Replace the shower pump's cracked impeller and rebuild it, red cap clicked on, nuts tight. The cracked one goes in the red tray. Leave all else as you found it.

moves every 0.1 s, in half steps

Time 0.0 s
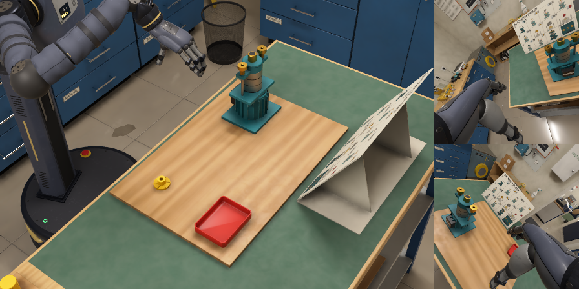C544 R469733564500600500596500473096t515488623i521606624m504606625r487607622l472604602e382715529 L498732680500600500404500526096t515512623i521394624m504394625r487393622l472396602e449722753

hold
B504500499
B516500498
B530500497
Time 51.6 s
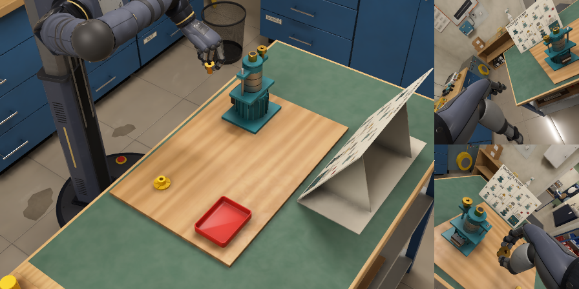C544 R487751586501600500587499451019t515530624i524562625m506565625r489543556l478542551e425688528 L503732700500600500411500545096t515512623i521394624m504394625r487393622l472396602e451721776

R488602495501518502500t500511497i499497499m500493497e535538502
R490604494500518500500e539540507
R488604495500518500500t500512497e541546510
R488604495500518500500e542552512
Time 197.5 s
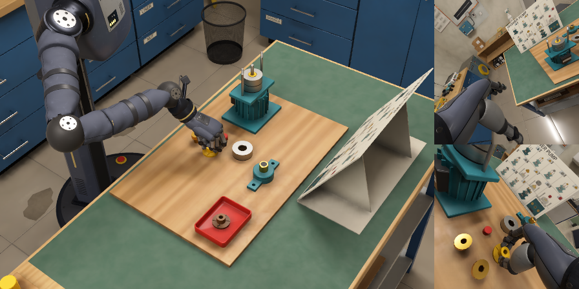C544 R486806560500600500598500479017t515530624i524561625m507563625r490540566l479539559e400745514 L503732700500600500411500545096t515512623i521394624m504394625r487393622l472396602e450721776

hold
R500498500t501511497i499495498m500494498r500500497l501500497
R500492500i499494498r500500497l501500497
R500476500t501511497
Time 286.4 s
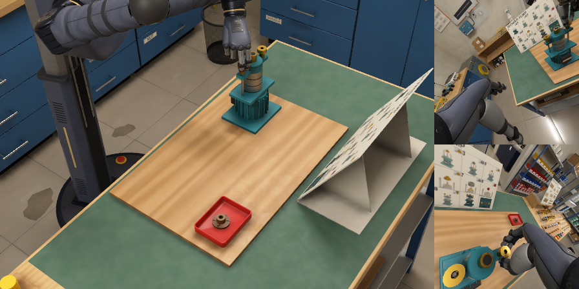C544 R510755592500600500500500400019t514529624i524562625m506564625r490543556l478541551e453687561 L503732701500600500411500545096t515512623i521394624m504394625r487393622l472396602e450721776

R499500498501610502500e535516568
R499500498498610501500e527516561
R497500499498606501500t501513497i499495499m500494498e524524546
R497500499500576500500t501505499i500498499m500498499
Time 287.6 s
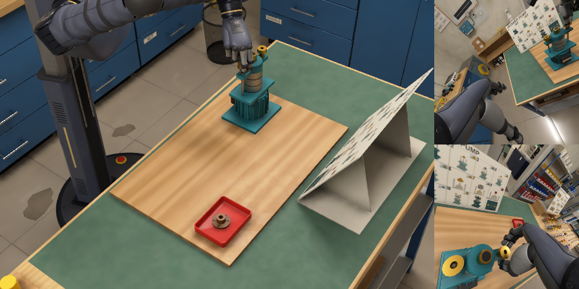C544 R510755592500600500534500406028t514525624i524567625m506568625r490542557l478541551e451682562 L503732700500600500411500545096t515512623i521394624m504394625r487393622l472396602e450721776

R498498501502392499500r500498506l501498505
R498498501500390500500r500499504
R500500500500392500500e444518412
R501500497502394499500r500500502l500500502
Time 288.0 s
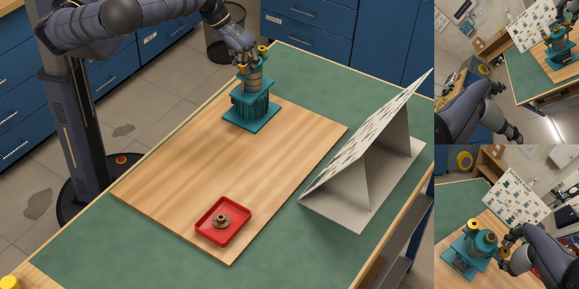C544 R510755592500600499592500462029t515525624i524568625m506568625r490541561l479539556e439683544 L503732700500600500411500545096t515512623i521394624m504394625r487393622l472396602e450721776

R501500497502396499500e446536422
R501500497502406499500r500500502l500500502
R501500497502418499500r500500502l500500502
R502500499503426501500t500503500i499497500m500497500r500499503l500500502
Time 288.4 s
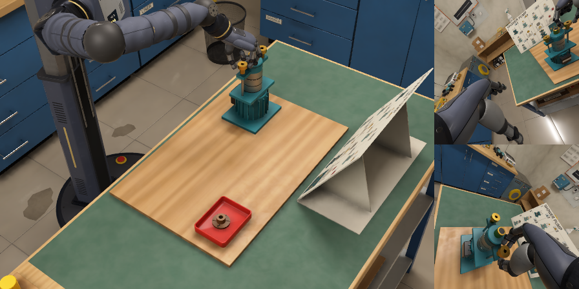C544 R510755592500600499596500529029t515525624i524568625m506568625r490541564l478539558e430691530 L503732700500600500411500545096t515512623i521394624m504394625r487393622l472396602e450721776

R502500499503446501500t500505500i499495500m500495500
R502502499502470499500i500495500
R501502497500512500500t500501500m500499500e499484507
R499502498501554502500t500505499i500498499m500498499
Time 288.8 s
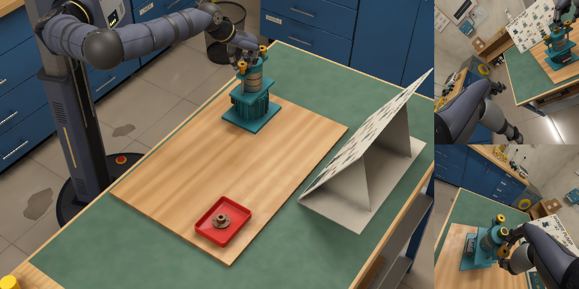C544 R510755592500600500593500536022t515527624i524565626m506565625r490540566l478539559e429694528 L503732700500600500411500545096t515512623i521394624m504394625r487393622l472396602e450721776

R498500501500574500500t501512497i499495498m500496498r500500497l501501498e516480523
R499500503498588501500t502517495i498492497m499493497e535504525
R502500499500600500500t504515495r500500497l501501497
R502500499500606500500t504515495i498491497m500492497r500500497
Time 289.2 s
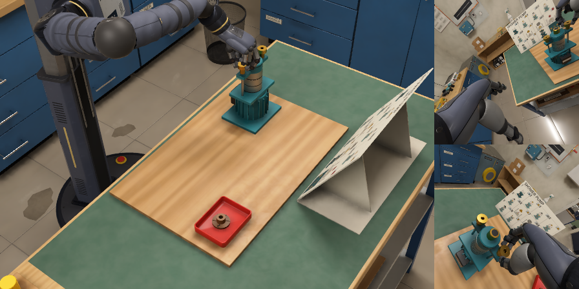C544 R510755592500600501595500469019t514530624i524564625m506563624r490540563l479540557e436691535 L503732700500600500411500545096t515512623i521394624m504394625r487393622l472396602e450721776

R503498501498610501500i499491498m500493498r500500497l500500498e563470583
R503498501498612501500m500494498r500500497l500500498
R503498501498612501500r500500497l500500498e555480595
R502498499498612501500
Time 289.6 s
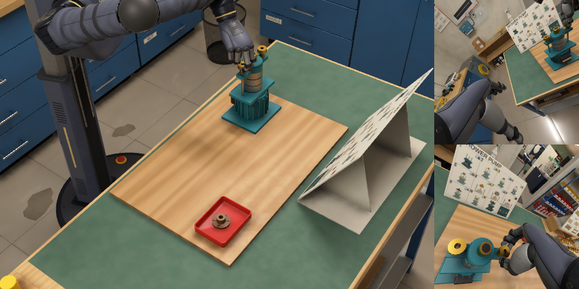C544 R510755592500600501541501409019t514529624i524563625m506562625r490540559l479540554e448686553 L503732700500600500411500545096t515512623i521394624m504394625r487393622l472396602e450721776

R502498499498612501500t504517496r500501498l500501498e548510581
R502498499499610503500
R502500499499610503500e536518569
R502500499500612500500t505517495r499501499l500501498e529518561
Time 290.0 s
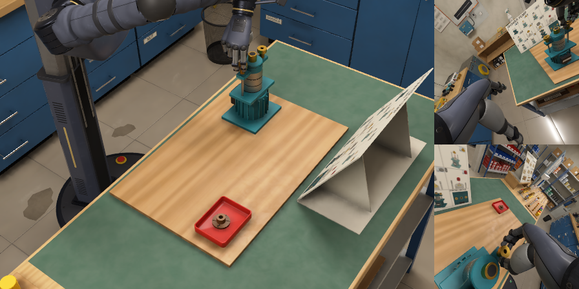C544 R510755592500600500460500408019t513529624i524563625m506563625r490541558l478541552e457689568 L503732700500600500411500545096t515512623i521394624m504394625r487393622l472396602e450721776

R502498499500608500500t504514496i498494498m500496498e525524548
R501498497501578502500t502505499i499497499m500498499r500500499l501500500
R501498497501538502500t500499500i501500500m500500499r501499501l500499501
R499500498500476500500t500497500i501501500m500501500
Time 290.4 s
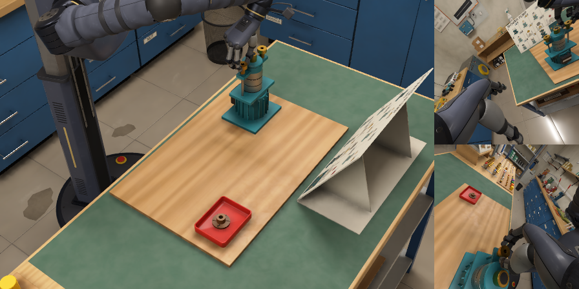C544 R510755592500600499425500434022t512528624i525564625m506564625r491541557l478541552e461694575 L503732700500600500411500545096t515512623i521394624m504394625r487393622l472396602e450721776

R499500498502420499500t501497500i500503500m500502500e481462485
R500498500503396501500t501497500i500503500m500503500
R498498501501392502500t500498500
R498500501500390500500t500499500i500502500m500502500r500500501l501500501e461462450
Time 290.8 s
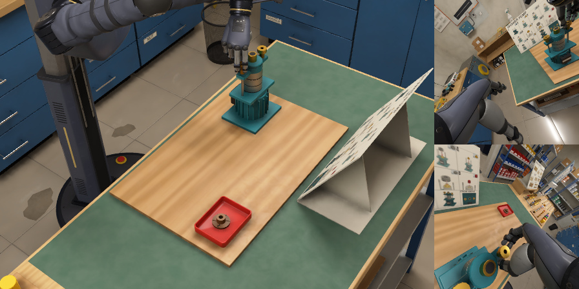C544 R510755592500600500493500400028t513524624i525567625m506567625r491540558l478541552e455686568 L503732701500600500411500545096t515512623i521394624m504394625r487393622l472396602e450721776

R499500498500390500500t501500500r499500503l501499504
R499500498500392500500i499501500r499499504l500499503
R500498500500392500500m500501500e450490420
R498498501500390500500t501500500r500500502l500500502
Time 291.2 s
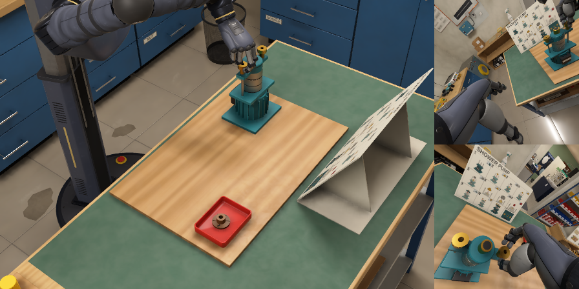C544 R510755592500600499569500428029t514524624i524568625m506568625r490539562l478540555e445681554 L503732700500600500411500545096t515512623i521394624m504394625r487393622l472396602e450721776

R497500499502390499500r500500502e441516411
R499502498502394499500r500500502
R501500497502396499500r500500502l500500502
R501500497503406501500r500500502e460540440
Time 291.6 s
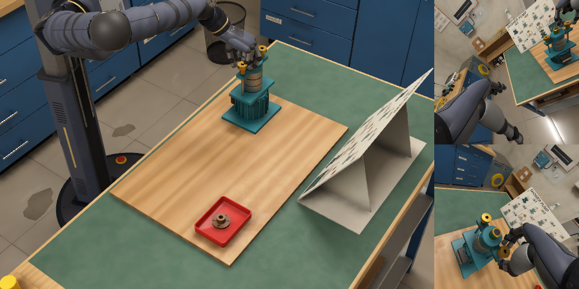C544 R510755592500600499600500500029t515524624i524568625m506569625r490540564l478540558e434687535 L503732700500600500411500545096t515512623i521394624m504394625r487393622l472396602e450721776

R501500497503418501500
R502500499502426499500t500503500i500497500m500498500r500501501l501499501
R502502499502446499500t500505500i500495500m500496500l501499501
R502502499500468500500i500495500
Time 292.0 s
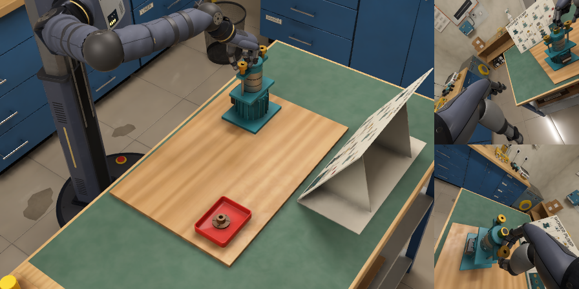C544 R510755592500600500589500546023t515527624i524565626m506566625r490540566l479539559e429695528 L503732700500600500411500545096t515512623i521394624m504394625r487393622l472396602e450720776

R500500500500484500500t500501500i500496500m500496500
R500500500t500503499i500498499m501500500
Rt500510498i499496499m500498499r500500498l500500498
Rt501517496i499493498m500495498r500500497
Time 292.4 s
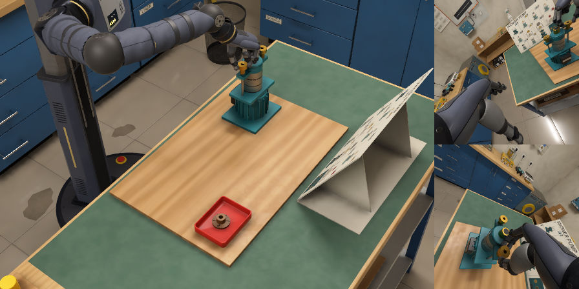C544 R510755592500600500587500550021t515528624i524564625m506565625r490540565l479539558e430697527 L503732700500600500411500545096t515512623i521394624m504394625r487393622l472396602e450720776

R500500500500504500500t501517495i499493498m500494498r500500497l501500497
R502500499500528500500t501517495i499491497m500492497r500500497e499474512
R502500499500558500500r500500497l501501497
R500500500500576500500r500500497e516478523
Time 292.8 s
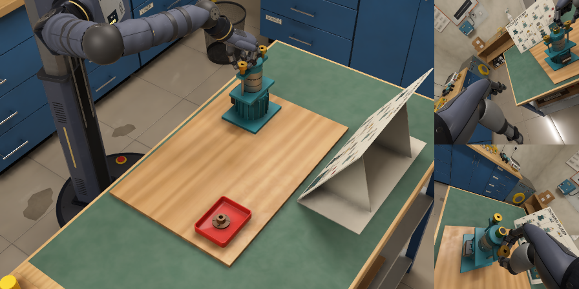C544 R510755592500600500597500523019t515530624i524563625m507564625r490540561l479540555e430692530 L503732700500600500411500545096t515512623i521394624m504394625r487393622l472396602e450721776

R500502500500588500500r500500497l500500498e535502525
R502500499501600502500r500501497l500500498
R502500499501606502500
R502500499498610501500
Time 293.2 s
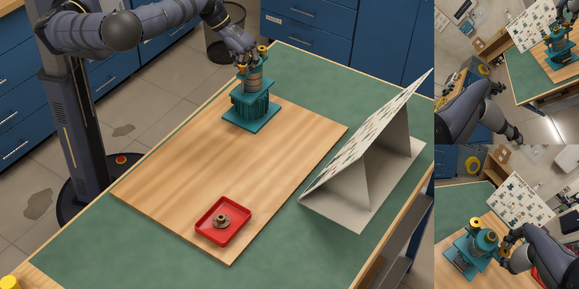C544 R510755592500600501587501450019t515529624i524563625m507564625r490541558l479540553e439690539 L503732700500600500411500545096t515512623i521394624m504394625r487393622l472396602e450720776

R502500499498612501500t502517495i498492498r499501498l500501499e559478589
R501500497498610501500e553478594
R501500497498610501500
R499500498500612500500r500502499l500501499e547510579
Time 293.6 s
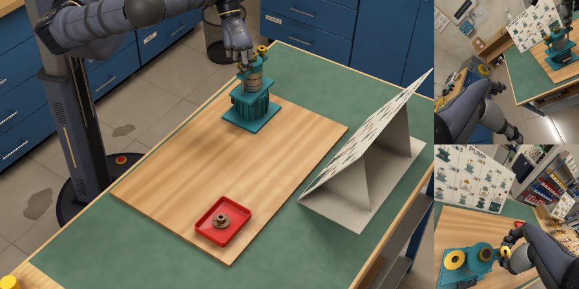C544 R510755592500600500521500402019t515529624i524562625m507564625r490542556l478541552e451687557 L503732701500600500411500545096t515512623i521394624m504394625r487393622l472396602e450721776

R499500498500612500500
R499502498501610502500e535522563
R499500498501610502500e527520558
R499500498501606502500t502514496i499494498m499494498e525522548
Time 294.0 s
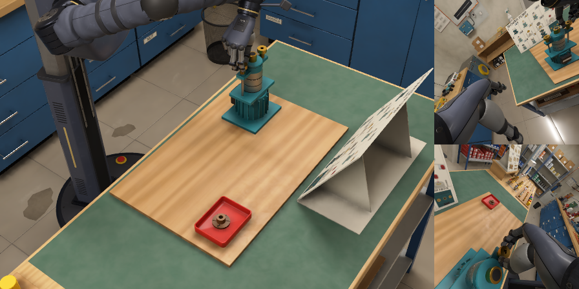C544 R510755592500600500442500419019t514529624i524562625m507564625r490543556l478542551e459691571 L503732701500600500411500545096t515512623i521394624m504394625r487393622l472396602e450721776

R499500498500576500500t501505498i500498499m500498499
R497500499500536500500t500499500i500501500m500501500
R497500499502476499500t500498500i500502500m500502500e495486498
R500500500502420499500t501497500i500503500m500503500
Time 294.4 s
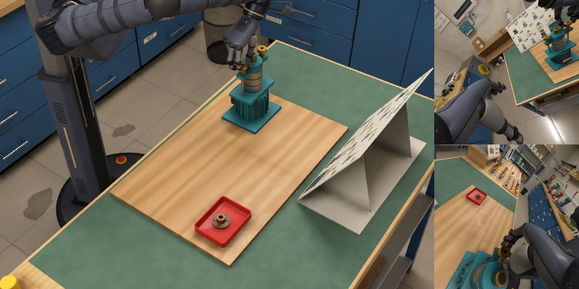C544 R510755592500600500436500423024t515526624i524564625m506566625r490543556l478542551e460692575 L503732700500600500411500545096t515512623i521394624m504394625r487393622l472396602e450721776

R498500501500394500500i500503500m500503500
R498498501500390500500t500498500m500501500e466456459
R499498498500390500500t500499500i500503500r500499502l500499501
R499500498500390500500r500496504l501497503
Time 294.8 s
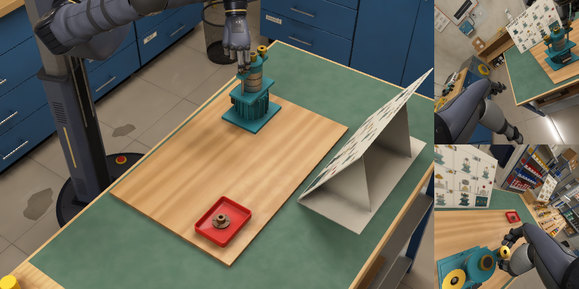C544 R510755592500600500514500401029t515524624i524568625m506568625r490542557l478541552e453683566 L503732700500600500411500545096t515512623i521394624m504394625r487393622l472396602e450721776

R500500500500392500500m500501500r500499505l501498505e453478430
R500498500500392500500r500499503
R498498501502390499500r500501504l500500502e445502414
R497500499502390499500r500501503l500500502
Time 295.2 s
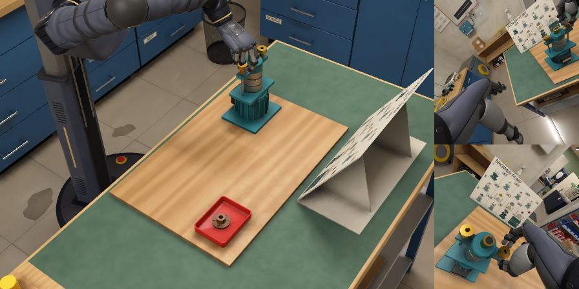C544 R510755592500600500583500444029t515524624i524569625m506569625r490541562l478539556e442681549 L503732701500600500411500545096t515512623i521394624m504394625r487393622l472396602e450720776

R499500498502394499500r500501503
R501500497502396499500r500500502l500500502e448538425
R501500497502406499500
R502500499502418499500r500499501l501500502
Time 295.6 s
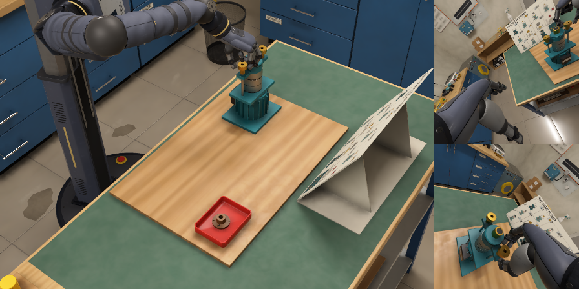C544 R510755592500600499599500515030t515524624i524569625m506569625r490541565l478539558e431689533 L503732700500600500411500545096t515512623i521394624m504394625r487393622l472396602e450721776

R502500499503426501500t500503500i500497500m500498500r500499502
R502502499501446502500t500505500i500495500m500496500r500499501
R501502497500470500500
R501502497500512500500t500504500i500496500m500496500e498486505
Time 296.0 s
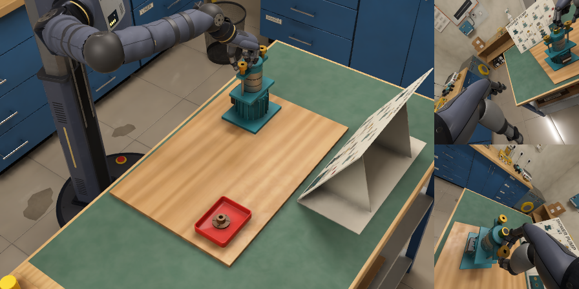C544 R510755592500600500589500546023t515528624i524565626m506565625r490540566l479539560e430696528 L503732700500600500411500545096t515512623i521394624m504394625r487393622l472396602e450721776

R500500500500554500500i499498500m500499500
R498500501500574500500t501509498i499495499m500498499r500500498l500500498e515480521
R499500503500588500500t503515495i498492497m500495497r500500497e534504523
R502500499500600500500t504515495m499493497r500500497l501500497
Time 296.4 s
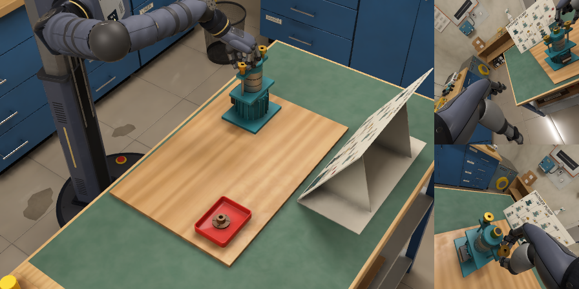C544 R510755592499600500599501489020t514530624i524565625m506564624r490540564l479539558e433692532 L503732700500600500411500545096t515512623i521394624m504394625r487393622l472396602e450721776

R503500501500608500500t504516495i499490497m499491497r500500497
R503498501498612501500m500493498r500500497l501500497e561470583
R503498501498612501500m500495499r500500497
R503500501497612499500r500500497l500500498e555480593
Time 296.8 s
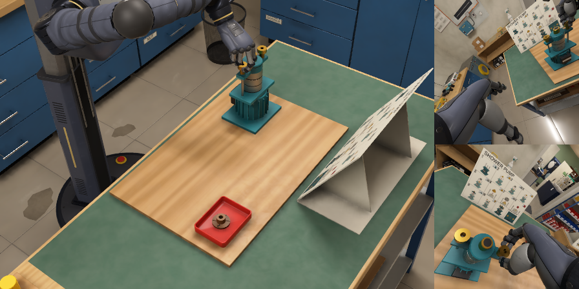C544 R510756592500600501559501419019t514529624i524564625m506563624r490540560l479539555e445687548 L503732701500600500411500545096t515512623i521394624m504394625r487393622l472396602e450721776

R502500499498612501500t503517495m500494498r500500497l500500498
R502498499498612501500e548510581
R502498499498610501500
R502500499498610501500t504517495r499501499l500501499e536522565
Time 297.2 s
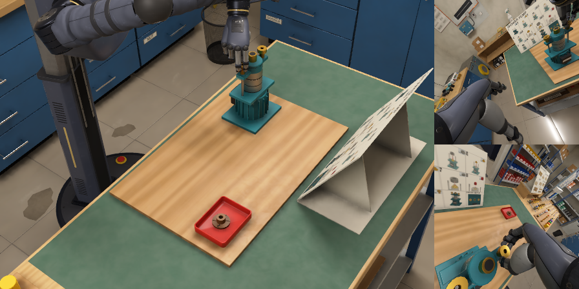C544 R510756592500600500481500402019t513529624i524563625m506563625r491540558l479539553e455689565 L503732701500600500411500545096t515512623i521394624m504394625r487393622l472396602e450721776

R501500497501612502500e529520561
R501498497500608500500t504514496i498493498m500495498r500501499e523520549
R501498497500578500500t501505499i499497499m500498499r501500500
R501498497500538500500t500499500i500501500m500501500l500499501
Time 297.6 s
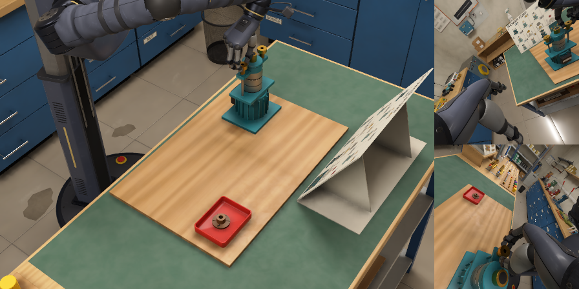C544 R510755592500600500425500434020t512529624i524564625m506564625r491541557l479540552e460693575 L503732701500600500411500545096t515512623i521394624m504394625r487393622l472396602e450721776

R501498497500478500500t500498500i500502500m500502500r500499501
R499500498501422502500t501497500i500503500m500503500e482466487
R498500501501396502500i500503500
R498498501500390500500t500498500
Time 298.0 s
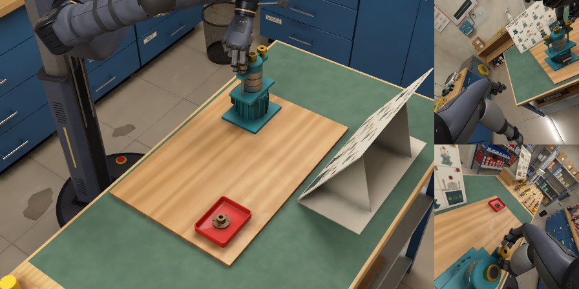C544 R510755592500600500473500404027t513525624i524567625m506567625r491540558l478539553e457688571 L503732701500600500411500545096t515512623i521394624m504394625r487393622l472396602e450721776

R499498498500390500500t501499500m500501500r500500501l501500501e460460449
R499500498500392500500i500501500m500501500r500500502l500500503
R500500500500392500500t502500500m500501500r499501505l500500503e453478430
R498500501502390499500m500501500l500499503
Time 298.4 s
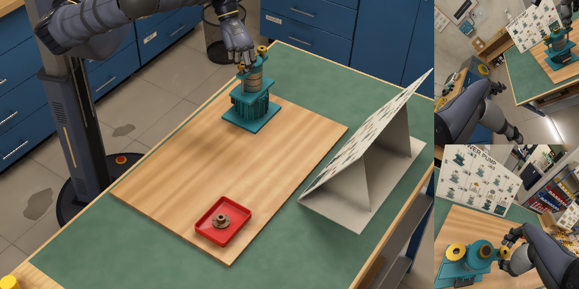C544 R510755592500600500553500415028t514525624i524568625m506568625r490540562l478539556e448681558 L503732700500600500411500545096t515512623i521394624m504394625r487393622l472396602e450721776

R498500501502390499500r500500504l500500502e444504412
R499500498500392500500r500500502l501500502
R499498498500394500500r500500502e446530416
R499500498503396501500l501500502
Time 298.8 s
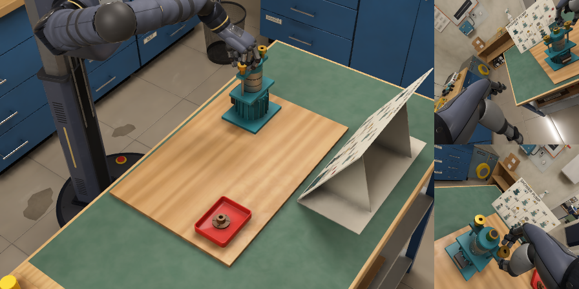C544 R510755592500600499598500481029t515525624i524568625m506568625r490540565l479539558e436684540 L503732700500600500411500545096t515512623i521394624m504394625r487393622l472396602e450721776

R501500497503406501500r500500501e457538439
R501502497502418499500l500500501
R502500499502426499500t500502500i500497500m500497500
R502500499503446501500t500504500i500495500m500496500
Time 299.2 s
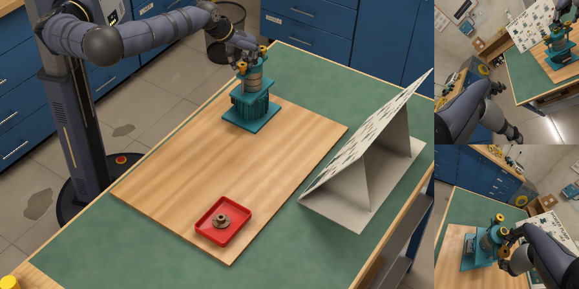C544 R510755592500600500592500540026t515526624i524567625m506567625r490540566l479539559e430693529 L503732700500600500411500545096t515512623i521394624m504394625r487393622l472396602e450721776

R502500499503468501500m500496500
R502502499500484500500t500504500i500497500m500496500
Rt500502500i499499500m500499500
Rt500509498i499496499m500497499r500500498l500501498
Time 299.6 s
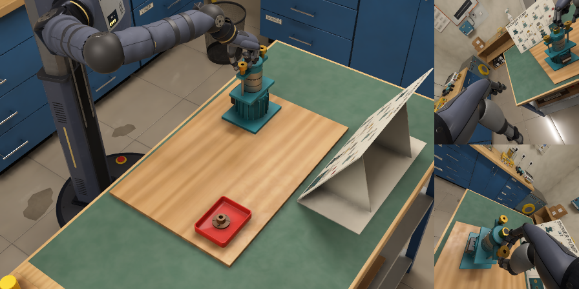C544 R510755592500600500587500550022t515527625i524564626m506565625r490540566l479539559e430696527 L503732700500600500411500545096t515512623i521394624m504394625r487393622l472396602e450721776

Rt501515495i498493497m499494497r500500497l501500497
Rt501516495i499492497l501500497
Rt501517495i499491498m500492497r500500497l501501497
R500500500500514500500t501523493i499488497m500489496r500500497l501500498
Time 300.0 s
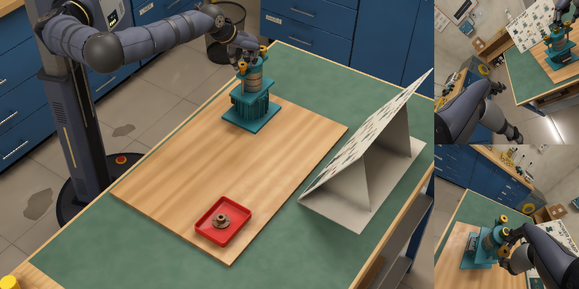C544 R510755592500600500587500548019t516529624i524563625m506564625r490540562l479540555e430697527 L503732700500600500411500545096t515512623i521394624m504394625r487393622l472396602e450721776

R500500500500544500500t501525491i498487496l500500498e500462518
R500500500500568500500t502526490m499487495r500500497l500500498e507462523
R500502500500582500500l500500498e524494521
R501500497500594500500t503526491r500501497l500501498e541500533
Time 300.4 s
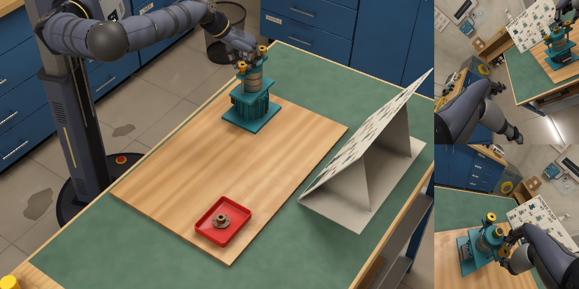C544 R510755592500600500600500498018t514530624i524562625m506564625r490540559l479539553e432692531 L503732701500600500411500545096t515512623i521394624m504394625r487393622l472396602e450721776

R501500497500604500500
R502502499498608501500t503525491l500501499e560470577
R502500499498610501500t503524491m500488495r500501499l500501499
R499500498500612500500t503523493i498490497m500489496e558484587
